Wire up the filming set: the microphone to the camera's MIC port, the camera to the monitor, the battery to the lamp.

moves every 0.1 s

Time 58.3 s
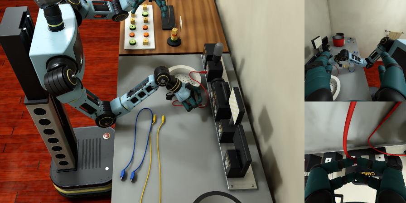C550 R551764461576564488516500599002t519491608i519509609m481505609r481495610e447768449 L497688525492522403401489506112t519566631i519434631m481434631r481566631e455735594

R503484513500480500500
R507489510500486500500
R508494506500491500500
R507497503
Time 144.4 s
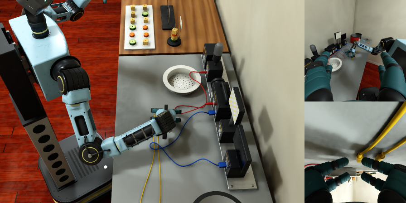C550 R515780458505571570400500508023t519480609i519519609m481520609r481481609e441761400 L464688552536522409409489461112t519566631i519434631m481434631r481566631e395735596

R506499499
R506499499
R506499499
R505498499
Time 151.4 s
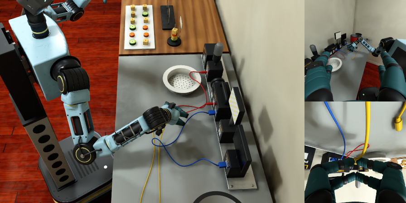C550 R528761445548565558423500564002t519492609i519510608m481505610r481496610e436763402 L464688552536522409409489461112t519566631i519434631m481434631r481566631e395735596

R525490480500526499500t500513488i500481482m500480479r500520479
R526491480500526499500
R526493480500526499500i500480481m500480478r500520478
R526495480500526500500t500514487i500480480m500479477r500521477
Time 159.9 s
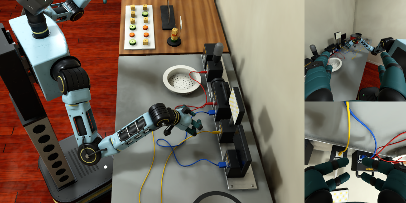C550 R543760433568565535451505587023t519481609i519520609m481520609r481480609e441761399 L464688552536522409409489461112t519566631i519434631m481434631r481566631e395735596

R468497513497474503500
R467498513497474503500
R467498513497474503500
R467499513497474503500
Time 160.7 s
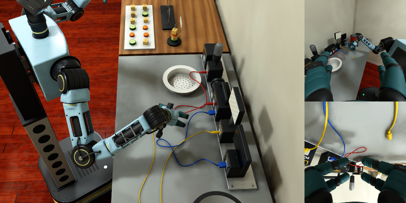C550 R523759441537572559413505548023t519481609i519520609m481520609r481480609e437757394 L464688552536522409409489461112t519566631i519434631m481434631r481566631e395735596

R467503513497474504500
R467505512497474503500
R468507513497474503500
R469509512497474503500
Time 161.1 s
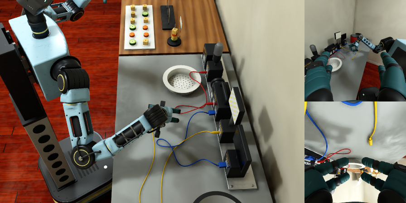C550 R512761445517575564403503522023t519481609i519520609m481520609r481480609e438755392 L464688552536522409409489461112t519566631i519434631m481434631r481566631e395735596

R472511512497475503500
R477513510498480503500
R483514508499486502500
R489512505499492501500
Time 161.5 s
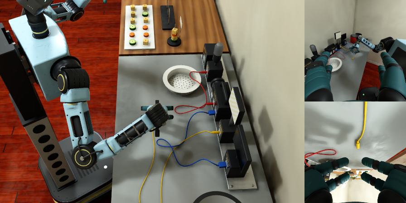C550 R504765449500576564400500499023t519481609i519520609m481520609r481480609e439754391 L464688552536522409409489461112t519566631i519434631m481434631r481566631e395735596

hold
R497504501500498500500
hold
R499500501
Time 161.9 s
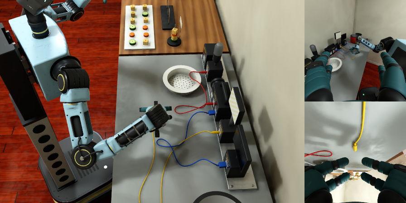C550 R503767449497577564400500495023t519481609i519520609m481520609r481480609e438754391 L464688552536522409409489461112t519566631i519434631m481434631r481566631e395735596

hold
hold
hold
R499507505503500500500
R498516511507500500500
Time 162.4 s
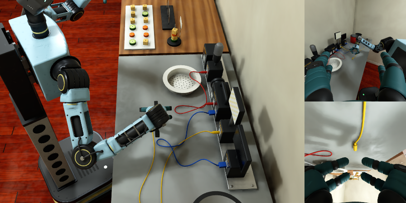C550 R503768450497576565400500495023t519481609i519520609m481520609r481480609e438754392 L464688552536522409409489461112t519566631i519434631m481434631r481566631e395735596

R498527515512500501500
R498533515514499501500
R499530511512500500500
R499524506508500500500
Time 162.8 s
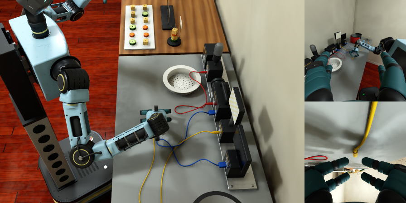C550 R503776454495567574400499494023t519481609i519520609m481520609r481480609e434759396 L464688552536522409409489461112t519566631i519434631m481434631r481566631e395735596

R499515503
hold
hold
hold
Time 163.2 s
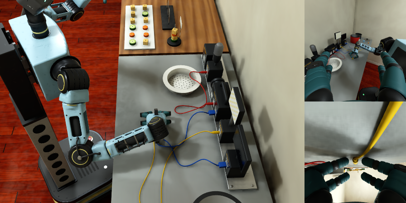C550 R503780455496564576400500495023t519481609i519520609m481520609r481480609e432760397 L464688552536522409409489461112t519566631i519434631m481434631r481566631e395735596

hold
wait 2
Rt500505500i500495500m500495500r500505500
hold
Rt500505500i500495500m500495500r500505500
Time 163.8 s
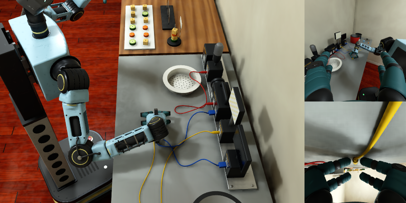C550 R503780455496565576400500495015t519485609i519516609m481516609r481484609e432760397 L464688552536522409409489461112t519566631i519434631m481434631r481566631e395735596

Rt500505500i500495500m500495500r500505500
Rt500505500i500495500m500495500r500505500
Rt500505500i500495500m500495500r500505500
Rt500501500i500500501m500495500r500505500
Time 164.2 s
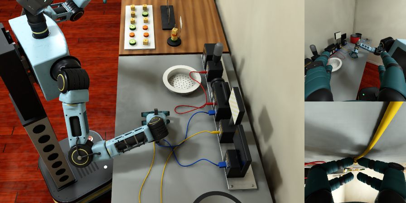C550 R503780455496565576400500495006t519490610i519512609m481510609r481490609e432760397 L464688552536522409409489461112t519566631i519434631m481434631r481566631e395735596

R498500500t500499500i500501500m500495500r500505500
Rm500495500r500505500
Rt500503498i500495497m500497497r500503497
Rt500504498
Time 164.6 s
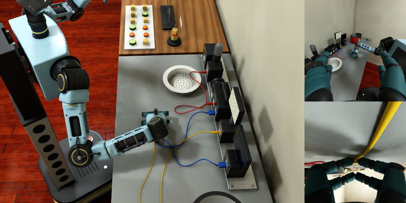C550 R503780455496565576400500495006t519490609i519511608m481507608r481493609e432760397 L464688552536522409409489461112t519566631i519434631m481434631r481566631e395735596

Rm500498497r500502497
hold
hold
Rt500502499
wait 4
R499499500
R499498500
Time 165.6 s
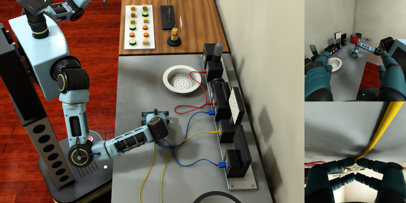C550 R503780455496564576400500495003t519491608i519510608m481506607r481493607e432760397 L464688552536522409409489461112t519566631i519434631m481434631r481566631e395735596

hold
R499497500
R499496500
R499495500i500496498m500497498r500503498
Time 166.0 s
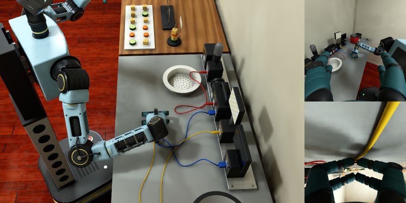C550 R503780455496564576400500495003t519491608i519510608m481506607r481493607e432760397 L464688552536522409409489461112t519566631i519434631m481434631r481566631e395735596

R499495500t500503499m500496498r500504498
R499496500t500503498i500495497
Rt500504497i500494496m500495497r500505497
Ri500493496m500494496r500506496
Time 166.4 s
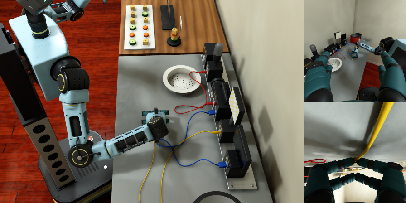C550 R503779455496564576400500495002t519492608i519510608m481506608r481494608e433760397 L464688552536522409409489461112t519566631i519434631m481434631r481566631e395735596

Rt500505497i500493495
Ri500492495m500493496r500507496
Rt500506496i500491494m500493495r500507495
R499498500m500492495r500508495
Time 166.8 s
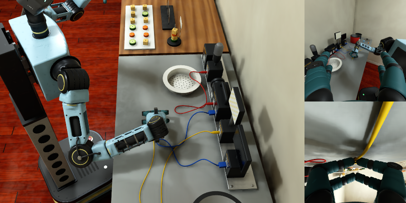C550 R503779455496564576400500495002t519492609i519510608m481505608r481494608e433760397 L464688552536522409409489461112t519566631i519434631m481434631r481566631e395735596

R500492501t500507495i500490493m500492494r500508494
R502483502500501500500
R509474506500505500500
R517466512500510500500
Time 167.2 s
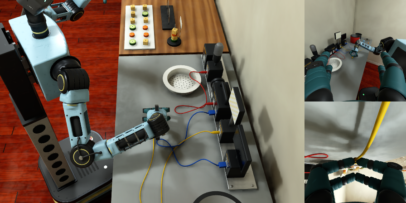C550 R504773456498565576400499497002t519492609i519510608m481505608r481495608e434759396 L464688552536522409409489461112t519566631i519434631m481434631r481566631e395735596

R527463519500516500500
R535462524500521500500
R541465528501524500500t500508494i500488491m500490492r500510492
R544468531501525499500t500509493i500486489m500488490r500512490
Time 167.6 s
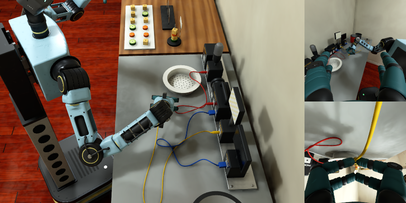C550 R516762464514565575402499519002t519492609i519510608m481505608r481495608e443758397 L464688552536522409409489461112t519566631i519434631m481434631r481566631e395735596

R546472533501525499500m500488489r500512489
R546475535501525499500t500510492i500485488m500487489r500513489e540492513
R546478537501526499500e541492517
R545480539501526499500t500511491i500484487m500487488r500514488e541492522
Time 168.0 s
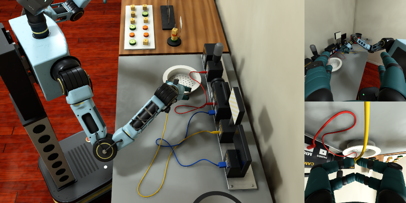C550 R531755475533565568410499544002t519492609i519510608m481505607r481495607e455756401 L464688552536522409409489461112t519566631i519434631m481434631r481566631e395735596

R543482541500526499500i500484486m500486487e542492527
R541485543500526499500i500483486r500514487e541493534
R537488546500526499500t500512490i500483485m500485486r500515486e538496542
R533492550500525499500e534498550
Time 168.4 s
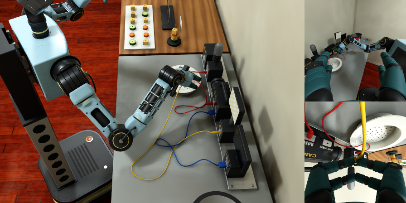C550 R545751489550565557426499567002t519492609i519510608m481505607r481495607e468753410 L464688552536522409409489461112t519566631i519434631m481434631r481566631e395735596

R527495553500525498500i500482483m500484485r500516485e529501556
R521497556500525498500
R514500558500526498500t500513488i500481482m500484484r500516484
R507503559501526499500
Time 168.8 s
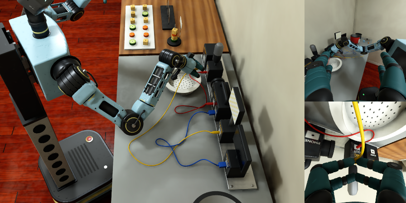C550 R552751505564565541447500585002t519492609i519510608m481505607r481495607e476754428 L464688552536522409409489461112t519566631i519434631m481434631r481566631e395735596

R501506559501525499500i500480481m500483483r500517483
R497508559500525499500
R494510559500525499500t500514487i500479480m500482482r500518482
R492511558500525499500
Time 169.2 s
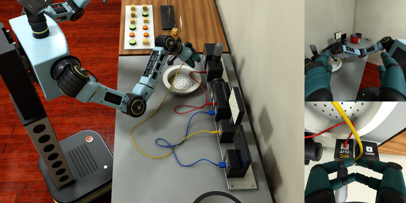C550 R553754523572565522472499596002t519492609i519510609m481505607r481495607e478752449 L464688553536522409409489461112t519566631i519434631m481434631r481566631e395735596

R493512556500524498500
R495512551500522498500
R500511539499516499500
R504508526500510499500
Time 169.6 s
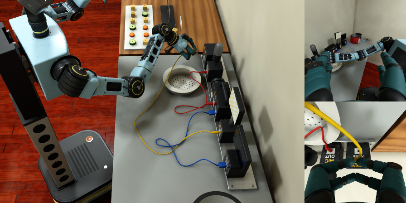C550 R552758538576565505494500600002t519492609i519510609m481505607r481495607e476746469 L464688553536522409409489461112t519566631i519434631m481434631r481566631e395735596

R505505514500505500500
hold
Rt500513488i500481481m500483483r500517483
R500500500t500511491i500484486m500487488r500513488
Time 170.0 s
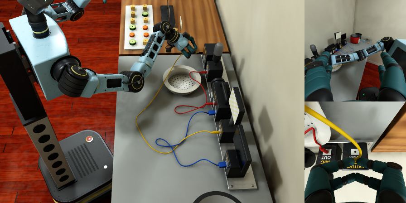C550 R553759541576565503497500600002t519492609i519510609m481505607r481495607e476743474 L464688553536522409409489461112t519566631i519434631m481434631r481566631e395735596

Rt500508494i500487491m500490492r500510492
Rt500507495i500489492m500492494r500508494
hold
Rr500509493
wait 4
R499500497
hold
hold
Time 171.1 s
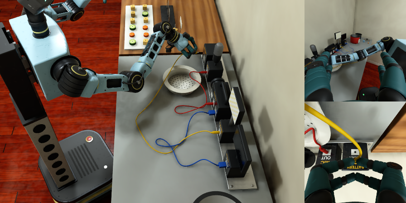C550 R553759541576565503496500600002t519492609i519510609m481505608r481495608e476743474 L464688553536522409409489461112t519566631i519434631m481434631r481566631e395735596

R500499498
hold
hold
R500504499
R502510499
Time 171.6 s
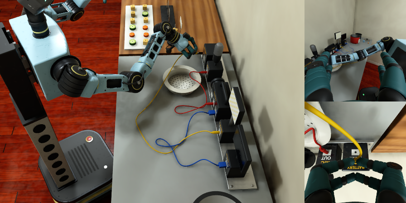C550 R554760540576565503497500600002t519492609i519510609m481505608r481495608e476743474 L464688553536522409409489461112t519566631i519434631m481434631r481566631e395735596

R505519499
R508524498
R511523499
R513517498
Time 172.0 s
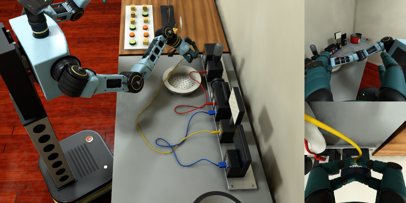C550 R557767540576565502497500600002t519492609i519510609m481505608r481495608e475743474 L464688553536522409409489461112t519566631i519434631m481434631r481566631e395735596

R512510499t500508494i500488491m500490492r500510492
R511504499t500509493i500486489m500488490r500512490
R510501499t500507495i500489492m500491493r500509493
R509500499
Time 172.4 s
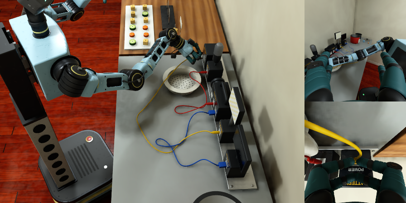C550 R560769541576565502497500600002t519492609i519510609m481505608r481495608e476741475 L464688553536522409409489461112t519566631i519434631m481434631r481566631e395735596

R506499499
hold
Rt500508494i500488491m500490492r500510492
Rt500510493i500486489m500488490r500512490
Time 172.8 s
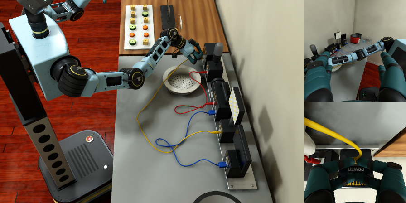C550 R561769541576565503496500600002t519492609i519510609m481505608r481495608e476740476 L463688553536522409409489461112t519566631i519434631m481434631r481566631e395735596

Rt500511492i500484487m500486488r500514488
Rt500512489i500482484m500485485r500515485
Rt500513488i500481482m500483483r500517483
R501499498500500498500t500514487i500479479m500482481r500518481
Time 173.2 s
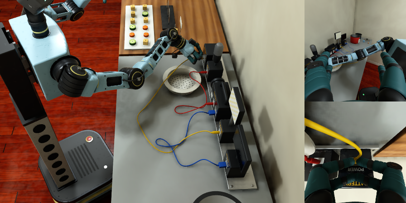C550 R561769541576565503496500600002t519492609i519510609m481505608r481495608e476740476 L463688553536522409409489461112t519566631i519434631m481434631r481566631e395735596

R504499498500500495500
R506500498500500493500
R509500498
R510501498
